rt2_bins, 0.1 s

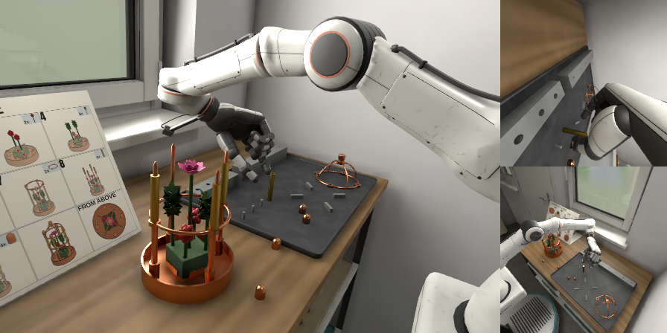R 603 -272 74, -71 2 -71, -1 -100 -1, 27, tips 21 33 177, 21 100 178, 9 62 105, -14 57 94, -30 56 84. Base. Camera 228 486 412, 44 -82 -36, -86 -50 11

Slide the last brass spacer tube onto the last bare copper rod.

0 128 128 128 128 129 127 205 128 128 128 128 128 128 128 128 128 128 128 128 128 128 128 128 128 128
